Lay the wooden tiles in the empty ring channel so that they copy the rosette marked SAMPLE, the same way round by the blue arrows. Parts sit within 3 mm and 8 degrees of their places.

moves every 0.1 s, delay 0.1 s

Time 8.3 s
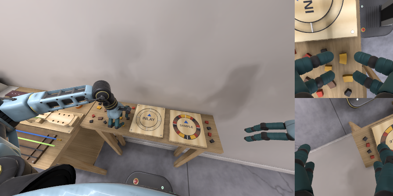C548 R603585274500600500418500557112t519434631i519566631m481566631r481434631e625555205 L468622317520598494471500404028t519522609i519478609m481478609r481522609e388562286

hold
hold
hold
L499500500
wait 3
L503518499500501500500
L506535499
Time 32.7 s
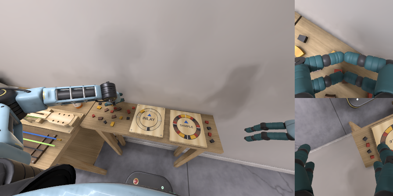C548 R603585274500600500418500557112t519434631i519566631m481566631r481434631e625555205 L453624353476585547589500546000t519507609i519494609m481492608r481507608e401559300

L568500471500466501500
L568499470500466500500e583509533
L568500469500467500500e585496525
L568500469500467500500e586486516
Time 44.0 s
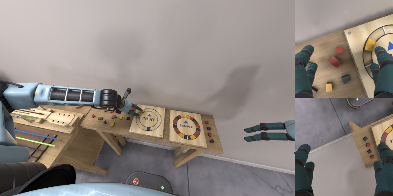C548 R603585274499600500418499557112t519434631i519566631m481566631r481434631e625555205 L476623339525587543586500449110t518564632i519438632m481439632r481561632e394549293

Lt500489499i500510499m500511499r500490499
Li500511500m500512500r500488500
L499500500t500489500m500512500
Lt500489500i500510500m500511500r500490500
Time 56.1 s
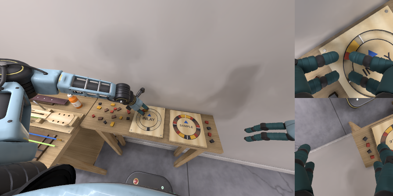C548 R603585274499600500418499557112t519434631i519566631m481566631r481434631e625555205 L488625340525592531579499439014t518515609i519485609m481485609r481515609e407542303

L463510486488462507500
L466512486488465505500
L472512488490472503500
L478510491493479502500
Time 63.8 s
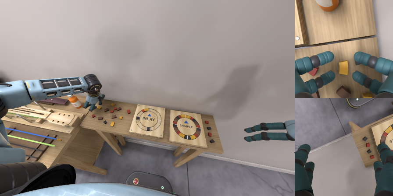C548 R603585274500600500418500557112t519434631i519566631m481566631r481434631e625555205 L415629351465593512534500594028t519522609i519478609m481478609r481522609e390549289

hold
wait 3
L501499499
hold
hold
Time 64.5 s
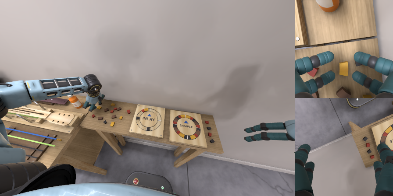C548 R603585274500600500418500557112t519434631i519566631m481566631r481434631e625555205 L415629351465593512534500594028t519522609i519478609m481478609r481522609e390549289

hold
L500508500t500495500i500505500m500505500r500495500
L499516500
L499517500t500495500i500505500m500505500r500495500
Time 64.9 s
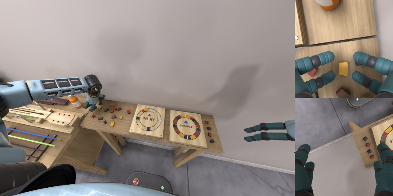C548 R603585274500600500418500557112t519434631i519566631m481566631r481434631e625555205 L415632351465593512534500594021t519518609i519481609m481481609r481519609e390550290

L499513500t500495500i500505500m500505500r500495500
L500507499t500495500i500505500m500505500r500495500
L500503499t500495500i500505500m500505500r500495500
Lt500495500i500505500m500505500r500495500
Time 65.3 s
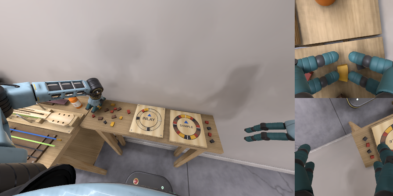C548 R603585274500600500418500557112t519434631i519566631m481566631r481434631e625555205 L415635351465593512534500594010t519513609i519486609m481486609r481513609e391551290

Lt500495500i500505500m500505500r500495500
Lt500495500i500505500m500499500r500501500
Lt500495500i500505500
L499501499t500496500i500505500m500499499
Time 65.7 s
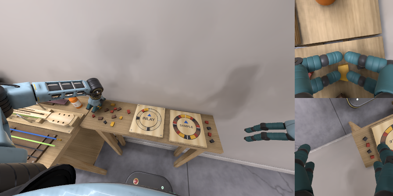C548 R603585274500600500418499557112t519434631i519566631m481566631r481434631e625555205 L415635352465593512534500594000t519507609i519492609m481487609r481513609e391551291

Lt500500499i500501499m500503499r500497499
L499498499t500500499i500501498m500504499r500496499
L501495499
L506486498500501501500t500499499
L515477498500503501500m500503498r500497498
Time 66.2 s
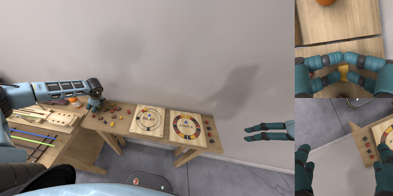C548 R603585274500600500418500557112t519434631i519566631m481566631r481434631e625555205 L415634351465593512534500594000t519506609i519493609m481488609r481512609e391551290

L529473496500506500500
L544476494500509500500
L559484492500511500500e521490521
L570492491500513500500e531491529
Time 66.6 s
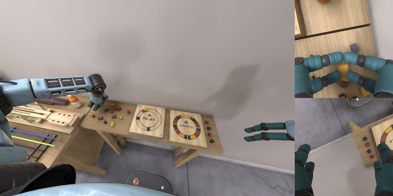C548 R603585274500600500418500557112t519434631i519566631m481566631r481434631e625555205 L426626350465593516541500591000t519506609i519493608m481488609r481512609e394548294

L575498490500514500500e538492532
L578500489500515500500
L578501488499515499500
L578500487499515499500
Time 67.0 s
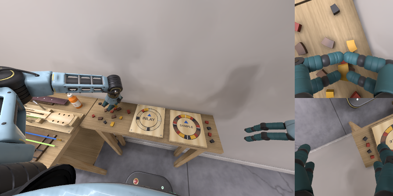C548 R603585274500600500418500557112t519434631i519566631m481566631r481434631e625555205 L452625347468592521556500583000t519506609i519493608m481488609r481512609e408546305

L578500488500515499500
L579500488500515499500
L579500488500515499500e560503517
L578501488500515499500e561503512
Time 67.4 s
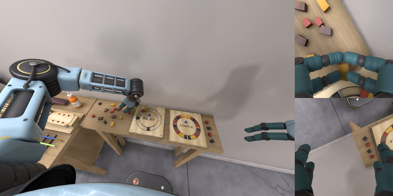C548 R603585274500600500418500557112t519434631i519566631m481566631r481434631e625555205 L479625343472592526569501572000t519506609i519493608m481488609r481512609e428547313

L575501489500515499500
L569503490500514499500
L557506493500511498500
L542509496500508498500
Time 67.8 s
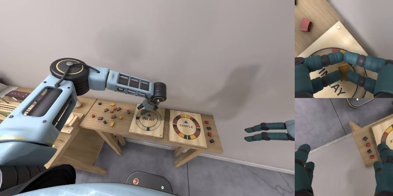C548 R603585274500600500418500557112t519434631i519566631m481566631r481434631e625555205 L505626340476592530581502559000t519506609i519493608m481488609r481512609e448549314

L524508499
hold
L502501500501501499500
hold
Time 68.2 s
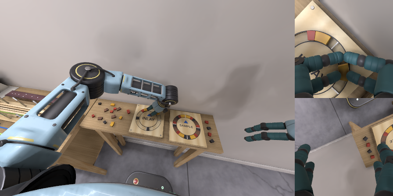C548 R602585274499600500418499557112t519434631i519566631m481566631r481434631e625555205 L514628339479593531584501555000t519506609i519493608m481488609r481512609e453551314

hold
hold
hold
hold
L498500500
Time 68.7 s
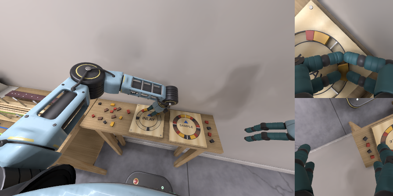C548 R603585274499600500418499557112t519434631i519566631m481566631r481434631e625555205 L514628339479593531584500555000t519506609i519493608m481488609r481512609e453551314

hold
L498499500
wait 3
L499501499500502500500
L500502499500503500500
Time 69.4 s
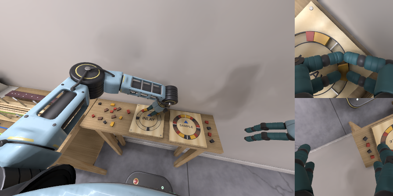C548 R603585274499600500418499557112t519434631i519566631m481566631r481434631e625555205 L513628340479593531584500554000t519506609i519493608m481488609r481512609e453551314

L500503499
L500504499
L499505500
L498505499
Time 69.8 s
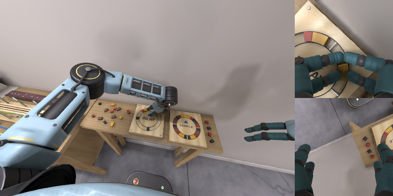C548 R603585274499600500418499557112t519434631i519566631m481566631r481434631e625555205 L514630339480593532585501552000t519506609i519493608m481488609r481512609e454552314

hold
L497502498
L498501499
L500501500
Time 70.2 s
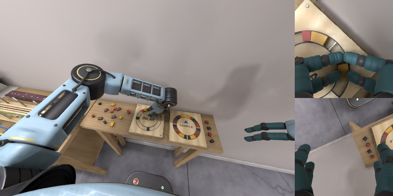C548 R603585274499600500418499557112t519434631i519566631m481566631r481434631e625555205 L514631339480593532585500552000t519506609i519493608m481488609r481512609e453552314

L500501500
L499501499
hold
hold
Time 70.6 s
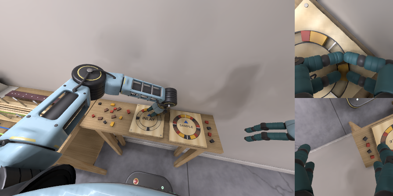C548 R603585274499600500418499557112t519434631i519566631m481566631r481434631e625555205 L514631340480593532585500552000t519506609i519493608m481488609r481512609e454553314

hold
L499499499t500504500i500497500m500500499r500500499
L499497499t500511501i500490501m500494500r500506500
L497493499t500514501i500486501m500491500r500509500
L492485498500496500500t500512500m500491500r500509500
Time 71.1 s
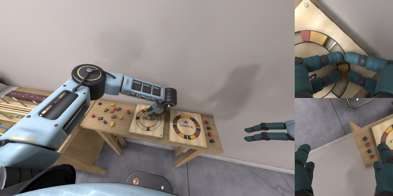C548 R603585274499600500418499557112t519434631i519566631m481566631r481434631e625555205 L514631339480593532585501552009t519513609i519488609m481486609r481514609e453552314

L484480496500491500500i500493500m500494500
L469484493499482499500
L454491490498473498500
L439497487497464497500
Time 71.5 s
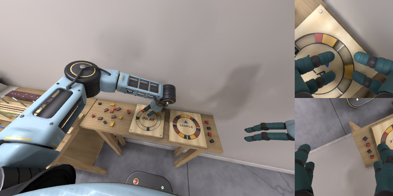C548 R602585274499600500418499557112t519434631i519566631m481566631r481434631e624555205 L507626338477593529577500563027t518522609i519478609m481478609r481522609e445549314

L429499483497457497500
L424500481497453497500
L423500480498452497500e435498485
L423501479498451496500e434498478
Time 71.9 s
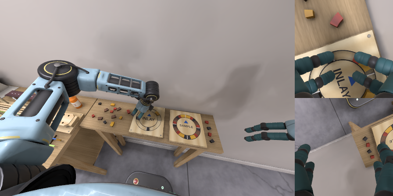C548 R603585274499600500418499557112t519434631i519566631m481566631r481434631e625555204 L483625332471595513538499593028t518522609i519478609m481478609r481522609e424549312

L424501479498451496500
L425500478499451496500
L427501478500451496500
L431505480500453497500
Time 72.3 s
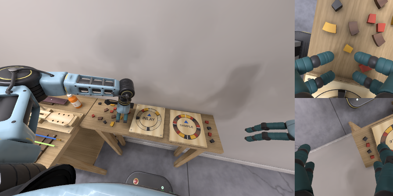C548 R603585274499600500418499557112t519434631i519566631m481566631r481434631e625555205 L458625325475597496481499598028t518522609i519478609m481478609r481522609e400549299

L437509482501457497500
L449512485501465498500
L462512488501474499500
L477509492500484500500
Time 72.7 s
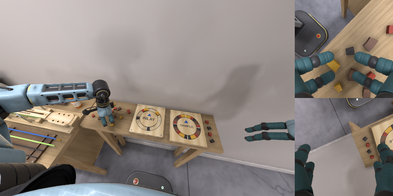C548 R603585274499600500418499557112t519434631i519566631m481566631r481434631e625555205 L438628320483598487437500578028t518522609i519478609m481478609r481522609e386552284

hold
hold
hold
hold
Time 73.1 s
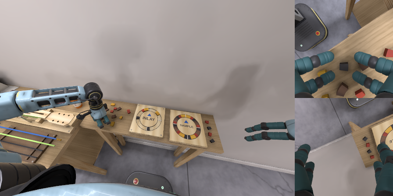C548 R603585274499600500418500557112t519434631i519566631m481566631r481434631e625555205 L434630318485598485430500571028t518522609i519478609m481478609r481522609e385553282

hold
hold
hold
L501500499
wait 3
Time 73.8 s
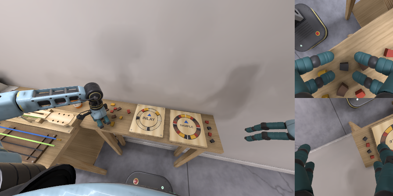C548 R603585274500600500418500557112t519434631i519566631m481566631r481434631e625555205 L434630318485598485430500571028t518522609i519478609m481478609r481522609e385553282

L499507500500501500500t500495500i500505500m500505500r500495500
L499515500500502500500
L498517500t500495500i500505500m500505500r500495500
L499513500t500495500i500505500m500505500r500495500
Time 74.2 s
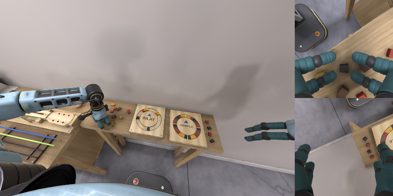C548 R603585274500600500418500557112t519434631i519566631m481566631r481434631e625555205 L434634319484598485431500572018t518517609i519483609m481483609r481517609e385554283

L499507499t500495500i500505500m500505500r500495500
L500503499t500495500i500505500m500505500r500495500
Lt500495500i500505500m500505500r500495500
Lt500495500i500505500m500505500r500498500
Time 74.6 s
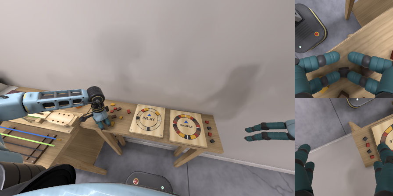C548 R603585274500600500418500557112t519434631i519566631m481566631r481434631e625555205 L434636319484598485431500572007t519512609i519488609m481487609r481513609e386554283

Lt500495500i500505500m500499500r500501500
Lt500495500i500505500r500501500
Lt500496500i500505500
L499500499t500500499i500501498m500504498r500497498
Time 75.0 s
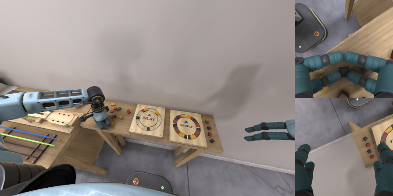C548 R603585274500600500418500557112t519434631i519566631m481566631r481434631e625555205 L434636319484598485431500572000t519506609i519493610m481487609r481513609e386554283

L499498499i500501498
L500495499r500497499
L506486501t500499499i500502498m500504498r500496498
L514477503t500498499i500503497m500506497r500495497e504492508
L528474507i500504497r500494497e515489520
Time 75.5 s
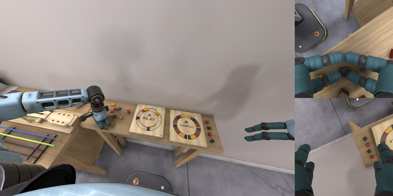C548 R603585274500600500418500557112t519434631i519566631m481566631r481434631e625555205 L436632319484598485431500572000t519507608i519493608m481488609r481513609e386553284

L542476511t500499499i500502498m500505497r500495497e525488532
L556485515500499500500t500501500i500500499m500503498r500497498
L566492518i500499500r500497498
L572498520i500501500
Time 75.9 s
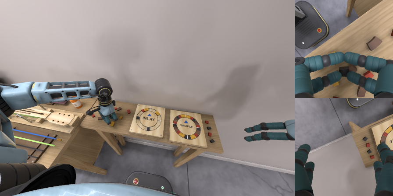C548 R603585274500600500418500557112t519434631i519566631m481566631r481434631e625555205 L450626324484598485431499572000t518507608i519493608m481488609r481513609e398550297

L573500520500499499500t500499499i500502499m500504497r500496497
L571501518t500497498i500505497m500507495r500493495
L565503516t500496497i500506495m500509494r500491494
L553507513t500498499i500503498m500507496r500493496
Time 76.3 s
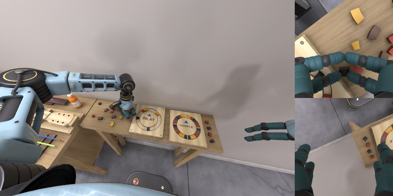C548 R603585274500600500418500557112t519434631i519566631m481566631r481434631e625555205 L474626330484597484430500571000t518507607i519494607m481488609r481513609e419552310

L539510510501499499500t500501501i500499501m500503499r500497499
L523508506i500499501r500497498
Lm500503498r500497498
hold
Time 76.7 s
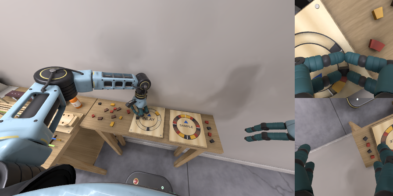C548 R603585274499600500418499557112t519434631i519566631m481566631r481434631e625555205 L488629334484597484429500571000t519508608i519493608m481488610r481513609e429554313

L499501499501500499500t500498498i500503497m500506496r500494496
Lt500496497i500506496m500508494r500491494
Li500506496
Lt500500501i500501500m500504497r500496497
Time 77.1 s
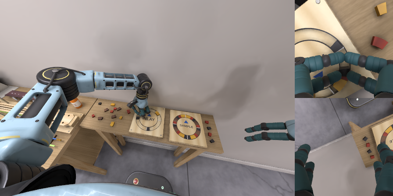C548 R603585274499600500418499557112t519434631i519566631m481566631r481434631e625555205 L488629334485598485429500571000t519506607i519495607m481488609r481513609e429554313

L498500500i500499501m500503498r500497498
L496501500
L496502500500499500500
L497504500
L499505500t500499499i500502498m500505497r500495497
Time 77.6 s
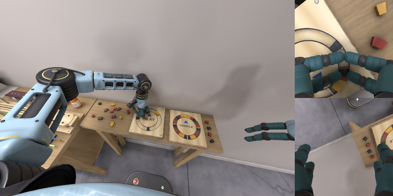C548 R603585274499600500418499557112t519434631i519566631m481566631r481434631e625555205 L487630334485598485429500570000t519507608i519493608m481488610r481513609e428554313

L499505499t500497498i500505496m500508495r500492495
L500504498t500497497m500508494r500492494
L500502498t500500499i500500499m500503498r500497498e504498501
L500502499500501500500t500501500i500499500
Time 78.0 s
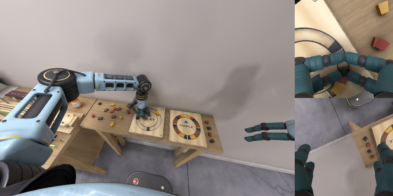C548 R603585274499600500418499557112t519434631i519566631m481566631r481434631e625555205 L488631334485598485429500570000t519506607i519494607m481488610r481513609e429555313

L498501501
L498502502500503500500
L500501502500505500500t500498500i500502499m500505497r500495497
L501501502500507500500t500497498i500505497m500508494r500493495
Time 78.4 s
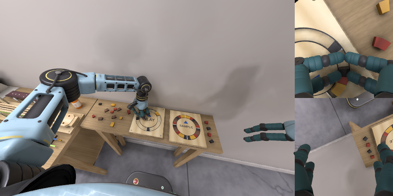C548 R603586274499600500418499557112t519434631i519566631m481566631r481434631e625555204 L488633334484598485430500572000t519508608i519493607m481488610r481512609e430556313

L502501503500508500500t500496497i500506496m500509493r500492494
L502501503500508500500t500499499i500502498m500506496r500495496
L502500504500508500500t500501501i500499501m500503498r500497498
L501500503500506500500
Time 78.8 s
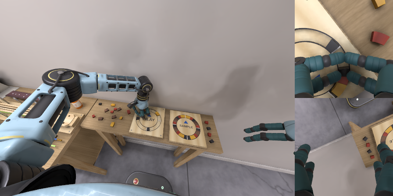C548 R603586274499600500418499557112t519434631i519566631m481566631r481434631e625555204 L489633336483598486437500578000t519507607i519494607m481488609r481513609e432556314

L500500501500504500500
Lt500499500
Lt500497498i500504497m500506496r500494496
Lt500496497i500506496m500509494r500491495
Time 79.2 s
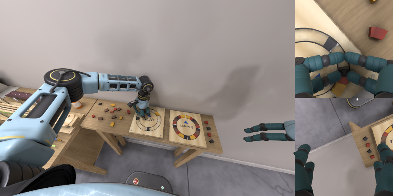C548 R603586274499600500418499557112t519434631i519566631m481566631r481434631e625555204 L489633336482598487441500581000t519507608i519493608m481488609r481513609e432556314

Li500505496m500508494r500492495
Lt500501500i500499500m500503498r500497498
Lr500497499
hold
L499501499i500501500r500497498
Lt500497499i500504498m500506496r500494496
Lt500496497i500506496m500509494r500491494
Lt500497498i500505497m500508495r500492495
Lt500500501i500499500m500503498r500497498
Lt500501501i500499501r500497499
hold
L498500499t500503500i500497501m500501499r500499499
L498499499t500506501i500494501m500498500r500501500
L499496499t500507501i500492501m500497500r500502500
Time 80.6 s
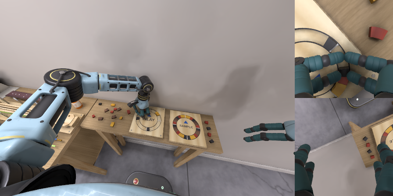C548 R603586274499600500418499557112t519434631i519566631m481566631r481434631e625555204 L489633336482598487441500581001t519509608i519492608m481488609r481513609e432556314

L497491499m500497500r500503500
L492484498500502500500r500502500
L482480497500505500500
L468485496500509500500
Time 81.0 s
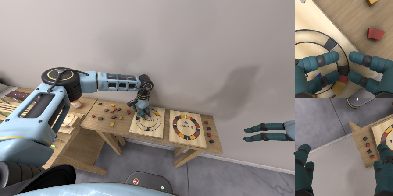C548 R603586274499600500418499557112t519434631i519566631m481566631r481434631e625555204 L487630336482598487442500581013t519515609i519485609m481485609r481515609e429553313

L455492494500513500500
L441498492500516500500
L432499491500519500500
L427499490499521500500
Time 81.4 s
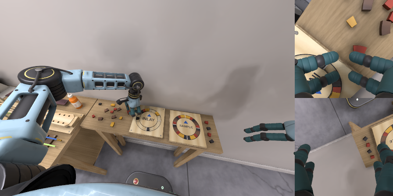C548 R603586274499600500418499557112t519434631i519566631m481566631r481434631e625555204 L471627334481598491455499590014t519515609i519485609m481485609r481515609e412551307

L426500490499521500500
L426500490499521500500
L428501490499521501500
L431505490500520501500
